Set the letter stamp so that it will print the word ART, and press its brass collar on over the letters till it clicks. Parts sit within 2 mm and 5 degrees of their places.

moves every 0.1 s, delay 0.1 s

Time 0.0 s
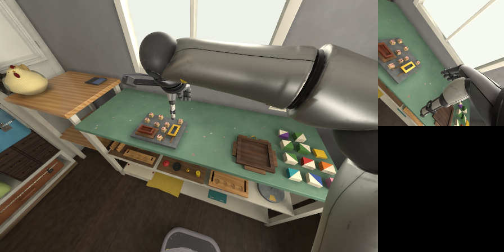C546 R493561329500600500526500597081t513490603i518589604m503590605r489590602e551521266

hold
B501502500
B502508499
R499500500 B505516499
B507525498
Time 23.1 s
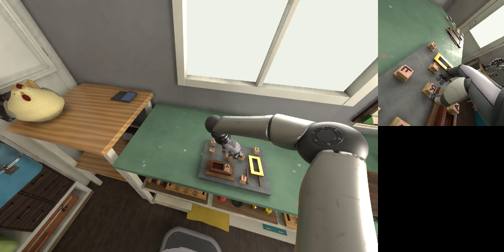C546 R549628325500600499593500464030t513518604i519561605m505561605r492534556e566548281

R499509499t500506499i500497500m500497500r500500499
Rt500510498i499495499m500494499r500500498
Rt501514497i499492499m500492498
Rt500495502i500502501m500501501r500500502
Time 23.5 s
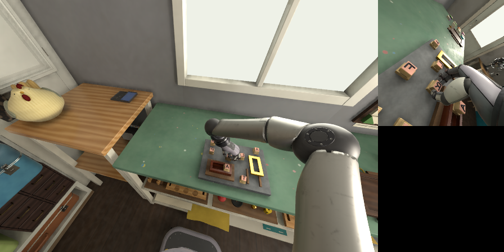C546 R549632325499600499593500464019t513526603i519557604m505557604r492534553e565550282

Rt500500501i501500500m500499500r500500502
Rt500507498i500496499m500496499r500500499
Rt501516495i499491498m500491497
R499499500
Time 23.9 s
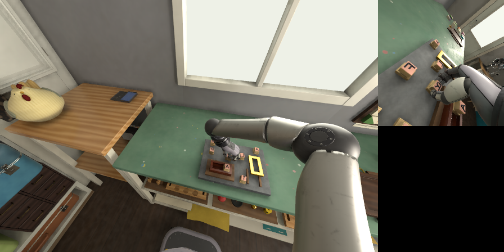C546 R549632324499600499593500464018t513525604i520557605m505556605r492534554e565550282

R499495500r500500498
R499489500r500500498
R499475499r500500498e504490494
R499463499r500500498
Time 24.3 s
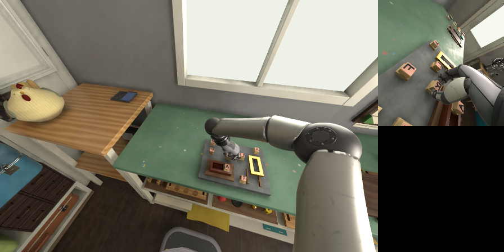C546 R549630325499600499593500464017t513526604i519556605m506555604r492534551e565550281

R499460499
R499466499r500500498e495476490
R499478499
hold
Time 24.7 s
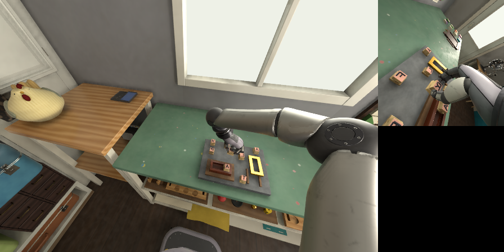C546 R548618325499600499593500464017t513526604i519556605m506555604r492534549e566543278

R499496500r500501499
hold
hold
hold
R498500498500494499500r500501499
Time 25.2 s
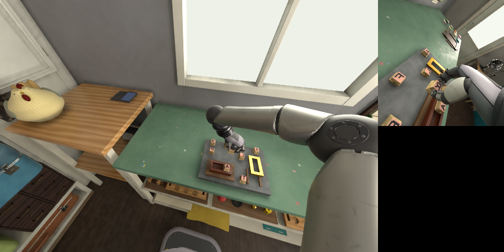C546 R548616325499600499593500464017t513526604i519556605m506555604r492535548e565541277

R496500496500486500500
R494499492500473500500
R491499489500462500500e512486485
R490499487500453500500e517486481
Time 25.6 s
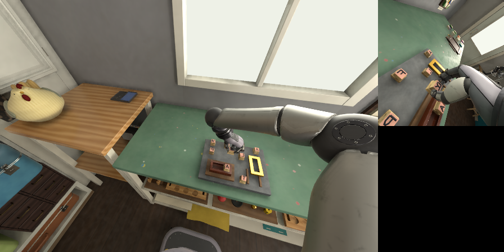C546 R548616324500600499597500478017t513526604i519556605m506555604r492536547e565539276

R488499486500448500500e520487478
R488499486500446500500e523488475
R487499485500446500500e526491474
R487499485500446500500e530495472
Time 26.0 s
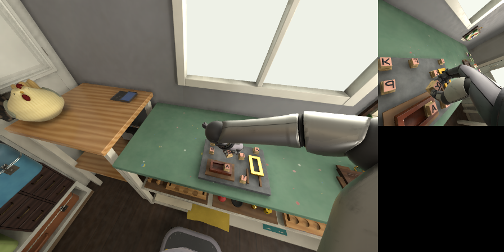C546 R544616319500600499594500535017t513526604i519556605m506555604r492536547e572534269

R487499485500446500500e532499471
R488500485500449500500e532503471
R488501485500454500500
R488504487500466500500
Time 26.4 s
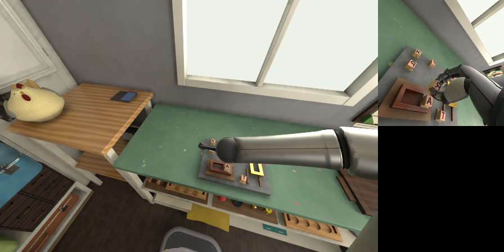C546 R540616315501600499555500584017t513526604i519556605m506555604r492536547e581533259

R489508488500477500500
R492512492
R495515495
R497513497
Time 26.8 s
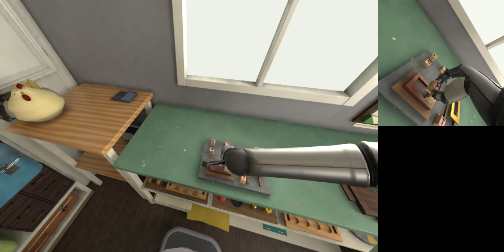C546 R537618311501600500525500597017t513526604i519556605m506555604r492536547e587535255

R498510499
R499505500
R499503500
hold
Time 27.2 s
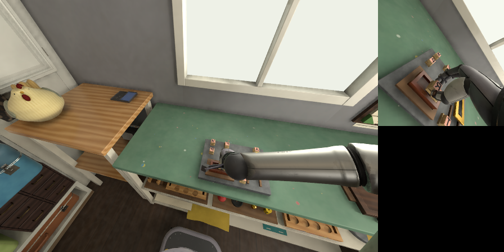C546 R536622310501600500524500597017t513526604i519556605m506555604r492536547e586537257

hold
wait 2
R499500500500499500500
hold
hold
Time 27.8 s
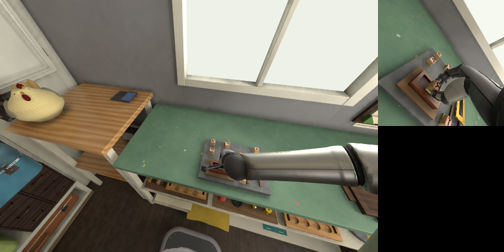C546 R536623310501600500524500597017t513526604i519556605m506555604r492536547e586537258

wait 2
R499500500
R499502500500499501500
R499504500
R500506500
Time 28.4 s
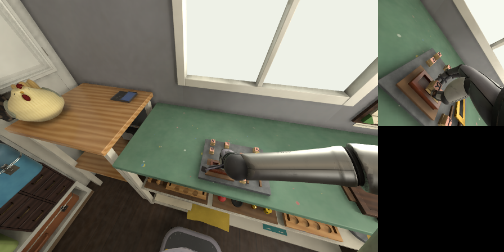C546 R536623310501600500523500597017t513526604i519556605m506555604r492536547e586537258

R500508500
R500508500
R500507500
hold
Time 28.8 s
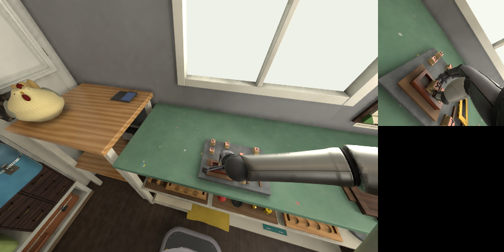C546 R536626310500600500523500597017t513526604i519556605m506555604r492536547e587539259

hold
hold
Rt501510497i500495498m499494498
Rt500503499i500498499m500498499
